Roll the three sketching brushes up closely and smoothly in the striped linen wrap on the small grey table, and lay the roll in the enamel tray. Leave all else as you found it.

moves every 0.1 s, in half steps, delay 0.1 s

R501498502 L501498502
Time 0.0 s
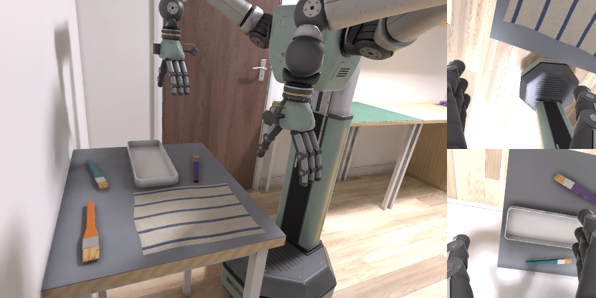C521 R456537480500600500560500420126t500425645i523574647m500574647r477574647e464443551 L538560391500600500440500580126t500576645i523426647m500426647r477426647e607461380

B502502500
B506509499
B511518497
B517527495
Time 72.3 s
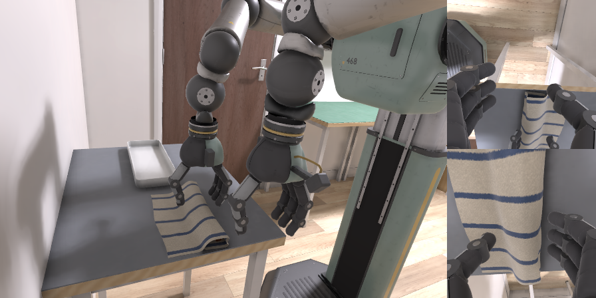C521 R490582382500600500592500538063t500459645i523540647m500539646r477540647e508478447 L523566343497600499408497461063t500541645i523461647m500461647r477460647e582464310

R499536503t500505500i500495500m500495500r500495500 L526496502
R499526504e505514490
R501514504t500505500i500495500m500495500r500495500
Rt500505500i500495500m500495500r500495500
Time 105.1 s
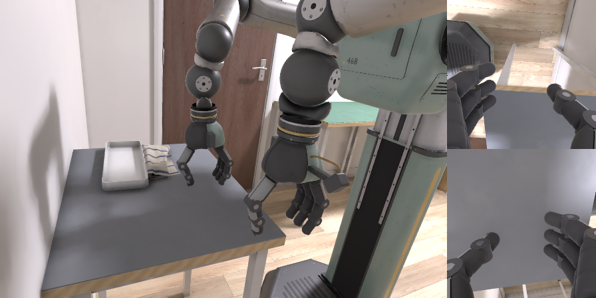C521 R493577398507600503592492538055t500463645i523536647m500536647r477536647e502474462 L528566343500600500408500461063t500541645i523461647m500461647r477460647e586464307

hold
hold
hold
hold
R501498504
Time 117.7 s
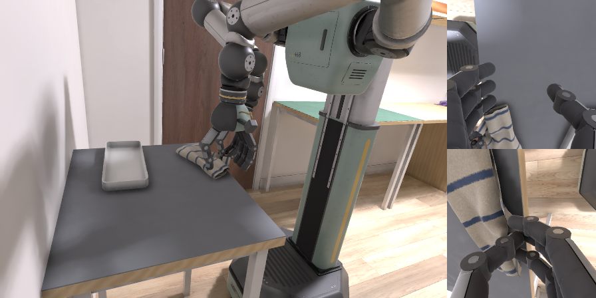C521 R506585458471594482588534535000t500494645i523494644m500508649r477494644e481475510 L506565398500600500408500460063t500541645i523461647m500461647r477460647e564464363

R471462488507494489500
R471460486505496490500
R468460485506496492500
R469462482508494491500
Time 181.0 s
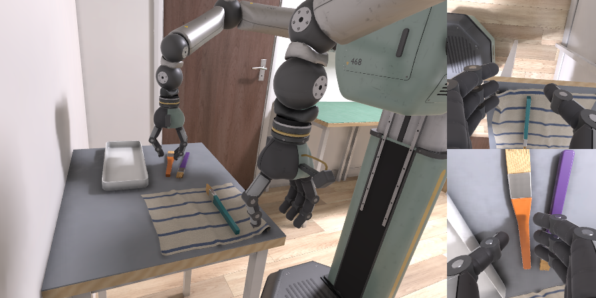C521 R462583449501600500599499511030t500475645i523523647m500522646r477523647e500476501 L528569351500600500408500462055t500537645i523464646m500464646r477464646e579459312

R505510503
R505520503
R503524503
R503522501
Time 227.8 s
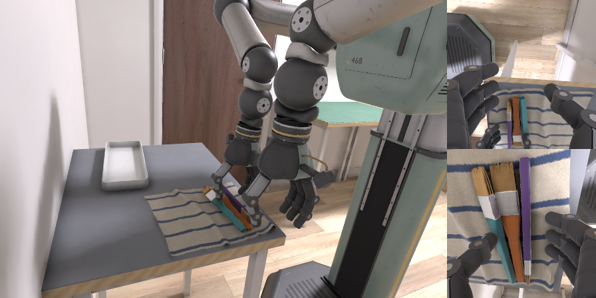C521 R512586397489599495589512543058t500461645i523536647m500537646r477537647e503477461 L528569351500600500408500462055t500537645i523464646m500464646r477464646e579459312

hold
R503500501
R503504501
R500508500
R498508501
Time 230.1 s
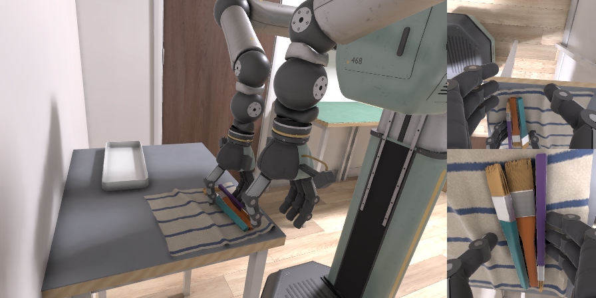C521 R507588394489599495589512543058t500461645i523537647m500537646r477537646e503479460 L528569351500600500408500462055t500537645i523464646m500464646r477464646e579459312

R487498493
R487498493
R488498495
R493498498
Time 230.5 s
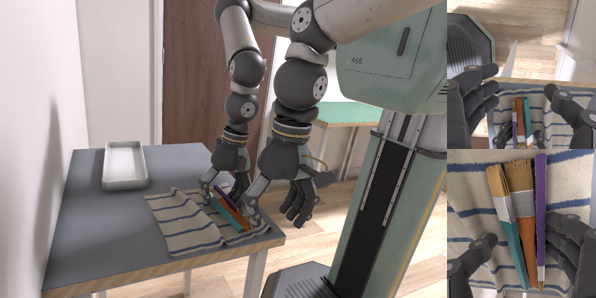C521 R504589393489599495589512543058t500461645i523537647m500537646r477537646e503479459 L528569351500600500408500462055t500537645i523464646m500464646r477464646e579459312

R500496500
R505494503
hold
hold
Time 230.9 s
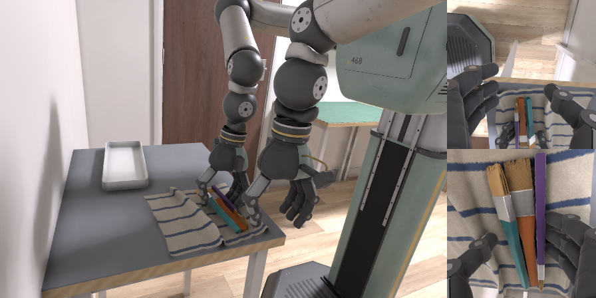C521 R503588392489599495589512543058t500461645i523537647m500537646r477537646e503479459 L528569351500600500408500462055t500537645i523464646m500464646r477464646e579459312

R501498504
hold
hold
hold
R503490503t500504500i500496500m500497500r500497500
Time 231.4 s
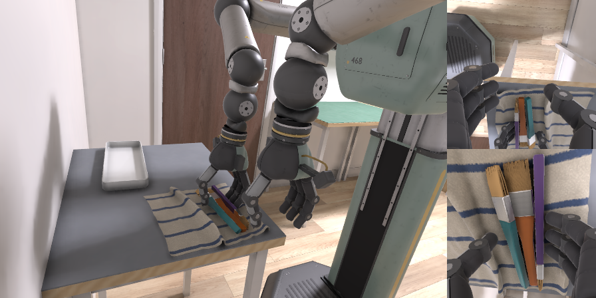C521 R503588393489599495589512543058t500461645i523537647m500537646r477537646e503479459 L528569351500600500408500462055t500537645i523464646m500464646r477464646e579459312

R505482503t500507500i500493500m500493500r500493500
R506478505t500510500i500490500m500490500r500490500
R508480506t500511500i500489500m500489500r500489500
R511482507499500498500t500512500i500488500m500488500r500488500
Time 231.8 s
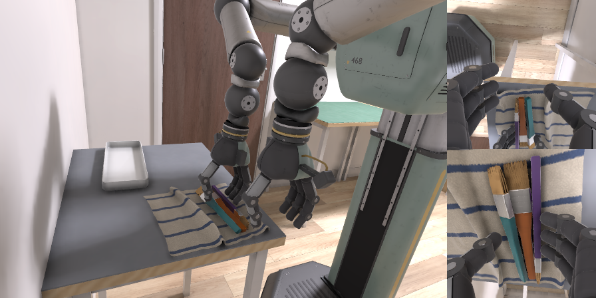C521 R504585393489599495589512543044t500468645i523529647m500530646r477530647e503477460 L528569351500600500408500462055t500537645i523464646m500464646r477464646e579459312

R515486508t500512500i500488500m500488500r500488500
R518492509t500512500i500488500m500488500r500488500
R520496511t500503500i500498500m500499500r500499500
R520498511t500506498i500497499m500497499r500497499
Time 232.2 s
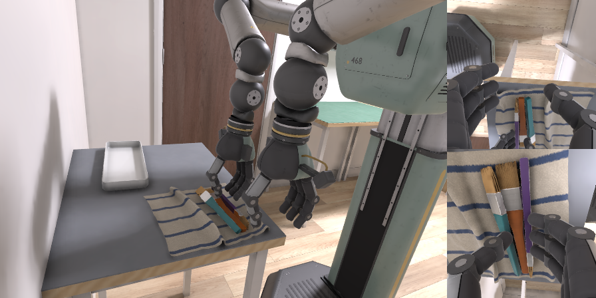C521 R507582394490599494589512543017t500481645i523515647m500516647r477516647e503475462 L528569351500600500408500462055t500537645i523464646m500464646r477464646e579459312

R520498511t500503500i500497500m500498500r500497500
R520498511502500499500t500501500i500499500m500500501r500499500
R521500512t500503499i500498499m500499500r500499500
R520502511t500501500i500498500m500499500r500499500
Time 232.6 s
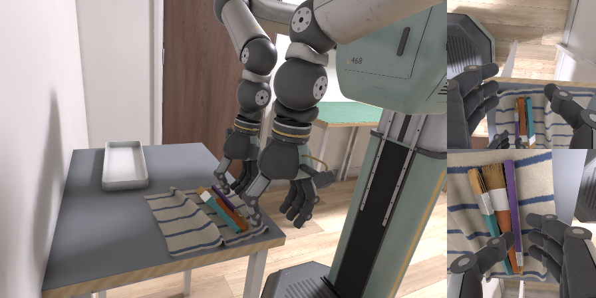C521 R511582396490599495589511543014t500484645i523514647m500516647r477515646e503475462 L528569351500600500408500462055t500537645i523464646m500464646r477464646e579459312

R520506511i500499500r500499500
R517510507t500503499i500498499m500497499r500498499
R513514507499500498500t500507498i500496499m500496499r500496499
R510514505t500501500i500500501m500498500r500498500
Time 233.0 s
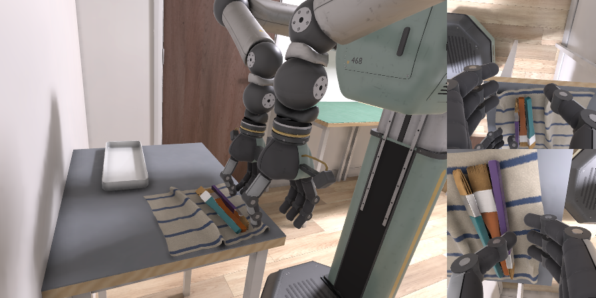C521 R515584398490599495589511543010t500486644i523512646m500514646r477513646e503476462 L528569351500600500408500462055t500537645i523464646m500464646r477464646e579459312

R506512506t500501500i500500501
Rt500498502i500502501r500501501
R503500501t500498501
Re502494493
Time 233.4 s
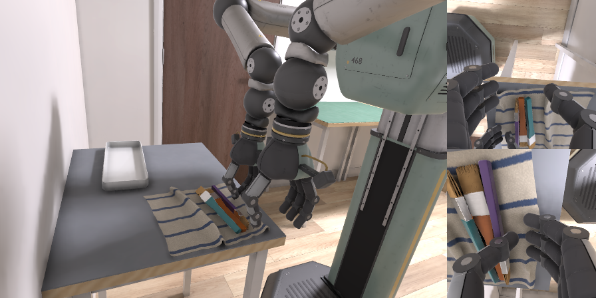C521 R516586399491599495590511543008t500487644i523512647m500512646r477512646e502478462 L528569351500600500408500462055t500537645i523464646m500464646r477464646e579459312

hold
hold
hold
R501498502
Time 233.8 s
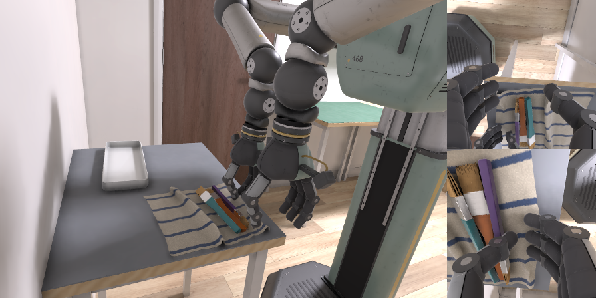C521 R516587398491599495590511543009t500486645i523512647m500512646r477513647e503477462 L528569351500600500408500462055t500537645i523464646m500464646r477464646e578458312

R501502502
R501510502
R501514502
R501512502
R501508504
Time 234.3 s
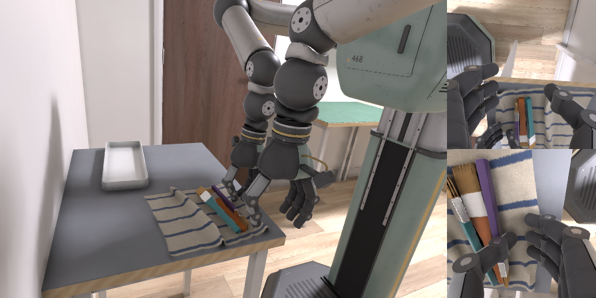C521 R516588398491599495590510543009t500486645i523512647m500512646r477513647e503479461 L528569351500600500408500462055t500537645i523464646m500464646r477464646e579458312

R501504504
R503500503t500497500i500503500m500503500r500503500
hold
R505500503501500497500t500497500i500504500m500503500r500503500
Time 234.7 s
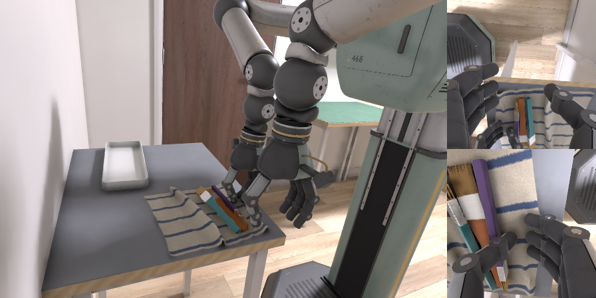C521 R516590399491599495590511543010t500485645i523513647m500513646r477513647e503480461 L528569351500600500408500462055t500537645i523464646m500464646r477464646e579458312

R506500505t500496500i500505500m500504500r500504500
R506498506501500497500i500505500r500503500
R508498506501500497500t500495500i500508500m500505500r500506500
R508498504501500497500t500497500i500505500m500503500r500503500
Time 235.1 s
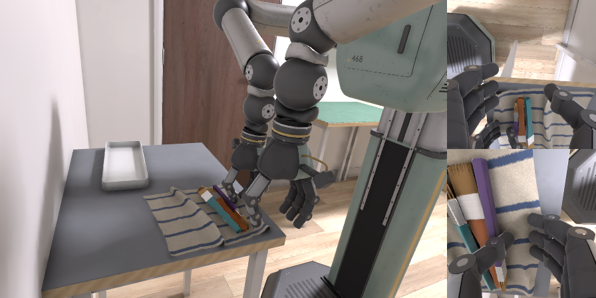C521 R517590399492600496590509543018t500482645i523517646m500517646r477517647e503480461 L528569351500600500408500462055t500537645i523464646m500464646r477464646e579458312

R508500504t500495500i500505500m500505500r500505500
Rt500496500r500504500
R503498503
Rt500497500m500503500r500503500
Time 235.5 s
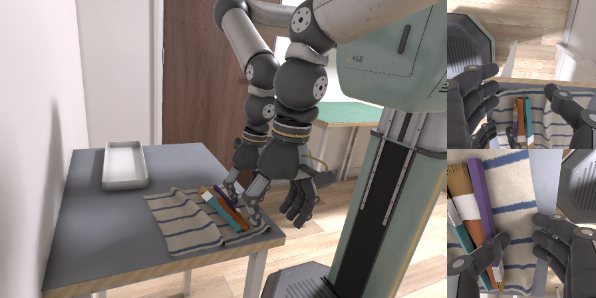C521 R518590400494600497590507543026t500477645i523522646m500521646r477521646e503480461 L528569351500600500408500462055t500537645i523464646m500464646r477464646e579458312

Rt500498500
Rt500499500m500501500r500501500
hold
hold
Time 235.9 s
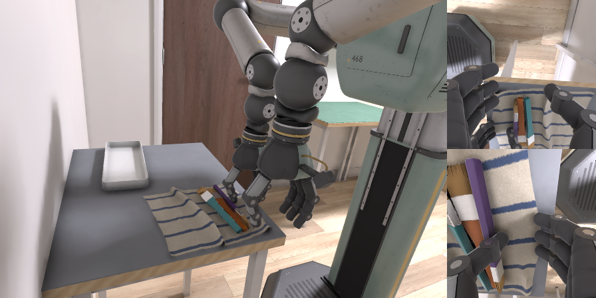C521 R518590400494600497590507543031t500475645i523523646m500524646r477524646e503480462 L528569351500600500408500462055t500537645i523464646m500464646r477464646e579458312

R501494502
R501488502t500504500i500497500m500497500r500496500
R497490499499500503500t500507500i500493500m500493500r500493500
R495494497497500505500t500510500i500490500m500490500r500490500
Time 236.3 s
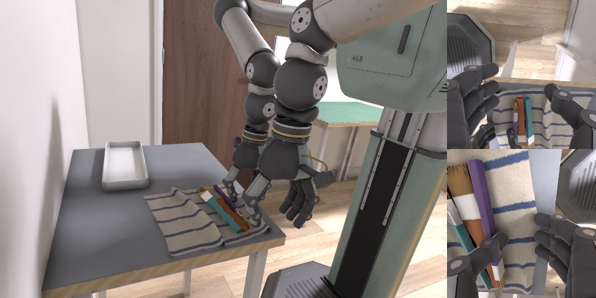C521 R518589400493600497590507543030t500475645i523523646m500523646r477523646e502479462 L528569351500600500408500462055t500537645i523464646m500464646r477464646e579458312

R494498495497500505500t500502500i500500501m500499500r500499500
R494500495t500505498i500498499m500498499r500498499
R497502499t500502500i500498500m500498500r500498500
R500502500t500504500i500495500m500496500r500496500
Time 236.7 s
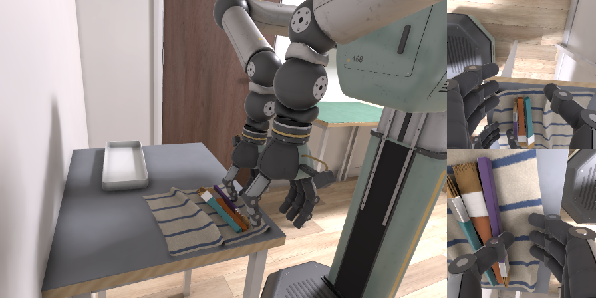C521 R517588399491599495590510543018t500482644i523517647m500517646r477517646e503479461 L528569351500600500408500462055t500537645i523464646m500464646r477464646e579458312

R501502502t500503501m500497501
R501502502t500501500i500499500m500501500r500499500
R501504504t500504498i500498499m500498499r500498499
R501506504t500499500i500501500m500500501r500501500
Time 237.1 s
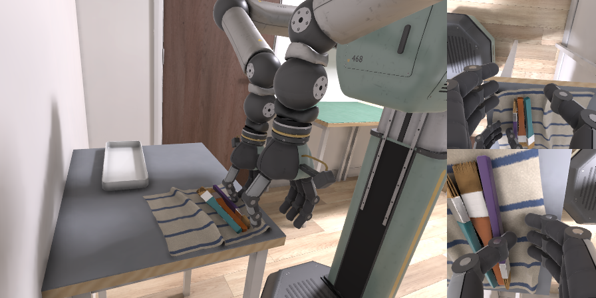C521 R516589398491599495590510543011t500485645i523513647m500514647r477514646e503479461 L528569351500600500408500462055t500537645i523464646m500464646r477464646e579458312

R501504502t500503500i500498500m500498500r500499500
Rt500506498i500497499m500497499r500498499
Rt500508497i500496499m500496499r500496499
Rt500498501i500501501m500500501r500500501
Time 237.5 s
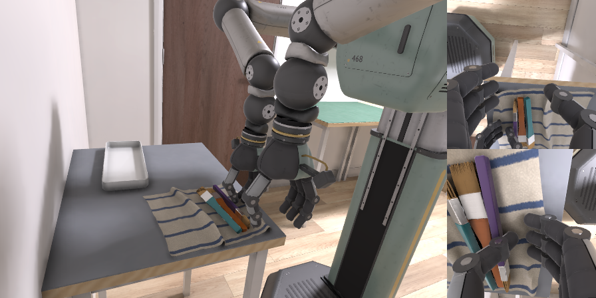C521 R516590398491599495590510543007t500488644i523511646m500513646r477513646e503480461 L528569351500600500408500462055t500537645i523464646m500464646r477464646e579458312

Ri500502501m500501501r500501501
Rr500501501
R501500504
Ri500502501
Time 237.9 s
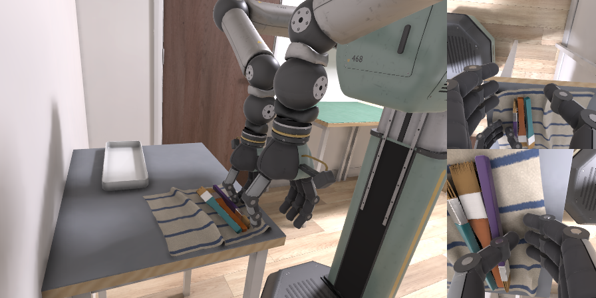C521 R516590398491599495590510543006t500487644i523511646m500511646r477512646e503480461 L528569351500600500408500462055t500537645i523464646m500464646r477464646e579458312

R501502504
Rt500497501i500505501m500504501r500503501
R503502503501500497500t500497500m500505501
R505502503i500506501m500505501r500504500
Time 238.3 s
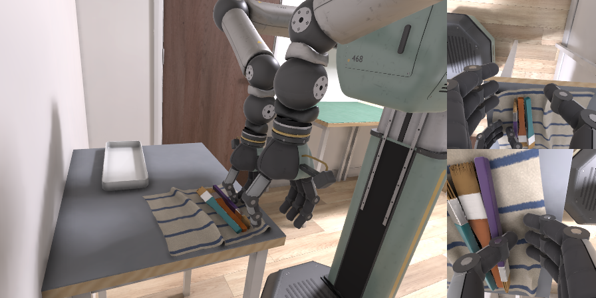C521 R516590399491599495590510543009t500486645i523512646m500512646r477512646e503480461 L528569351500600500408500462055t500537645i523464646m500464646r477464646e579458312

R506502505501500497500t500496500i500508501m500507501r500507500
R508502506501500497500t500498500i500507501r500505500
R508502506501500497500t500494500i500510501m500510501r500508501
R508502506501500497500t500496500i500507501m500507501r500505501
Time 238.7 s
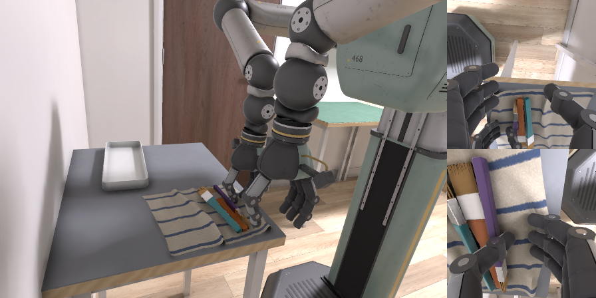C521 R517590399493600497590508543015t500483645i523516646m500516646r477517646e503480461 L528569351500600500408500462055t500537645i523464646m500464646r477464646e578458312

R508502504501500497500t500492500i500510500m500510500r500508500
R508502504t500496500i500507500r500506500
R508502504499500498500t500495500i500509500m500510500r500508500
R506502505i500507501r500507501
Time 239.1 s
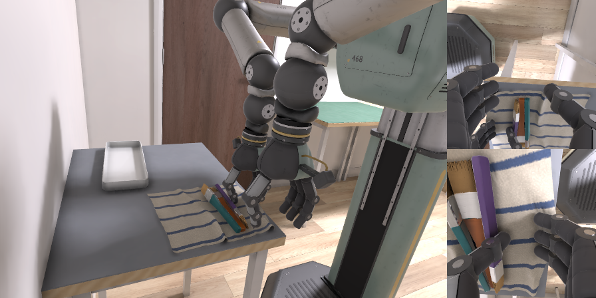C521 R518590400494600497590506543030t500477645i523524646m500524646r477523646e503480461 L528569351500600500408500462055t500537645i523464646m500464646r477464646e579458312

hold
Rm500503501
Rm500501501r500502500
R503502503500500500500i500502501m500500501r500501500
R503496503t500495500i500507501m500504501r500505500 L503500510
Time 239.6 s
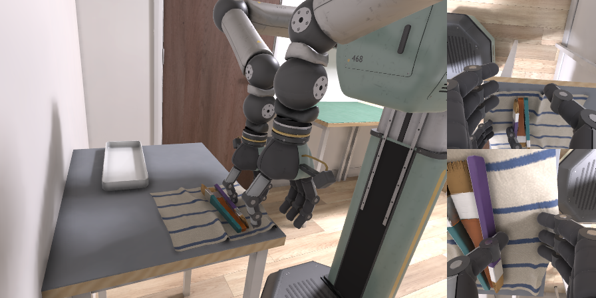C521 R519590400495600497590506543036t500475645i523527646m500529646r477527646e502480462 L528569351500600500408500462055t500537645i523464646m500464646r477464646e579458312

R503476501501502496500t500492500i500511501m500509501r500508500 L507506529501500497500
R501456504504504492500t500489500i500511500m500510500r500508500 L512514553501500496500
R501440518504504492500t500491500i500504499m500505499 L515520577501500496500
R505444538504502492500m500501499r500502500 L518522591503500495500
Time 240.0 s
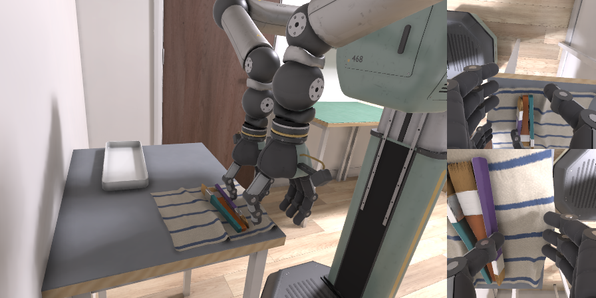C521 R519585400498600499591502542049t500468645i523536647m500535647r477534646e502478463 L529570357502600501408502462055t500537645i523464646m500464646r477464646e575459314

R509468562504504492500i500498500m500499500 L521524594503500495500
R510492574503504491500 L519524588503500495500
R510504566503504491500 L516520571503500495500e462518539
R508504548504504492500 L510514553e472510532
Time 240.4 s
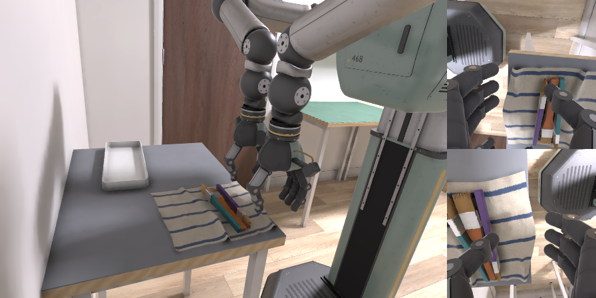C521 R521578412504600501592496540056t500463645i523536647m500536647r477536646e500474474 L533576376506600502408506462055t500537645i523464646m500464646r477464646e565464323

R505500524 L506506525
hold
hold
hold
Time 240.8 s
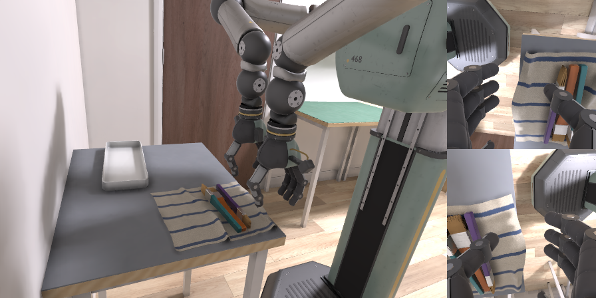C521 R521578418507600502592492538056t500463645i523536647m500536647r477536646e499474479 L534578383507600503408507462055t500537645i523464646m500464646r477464646e562466327

hold
R503518501 L504514505
R503536503e500522492 L504532507
R501544504e501526489 L504540507
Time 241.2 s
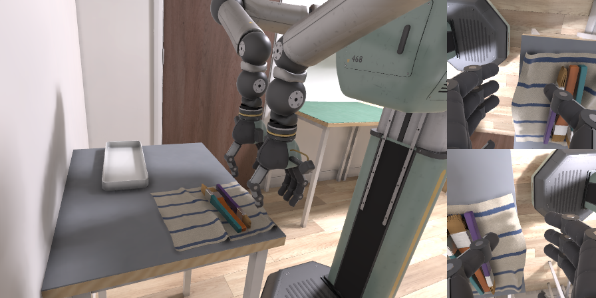C521 R522580418507600503592492538056t500463645i523536647m500536647r477536646e499475479 L535579383507600503408507462055t500537645i523464646m500464646r477464646e561467327

R500542500e498524492 L501536504500500500500
R502532499 L503528501
R504518499 L503518501
R503508501
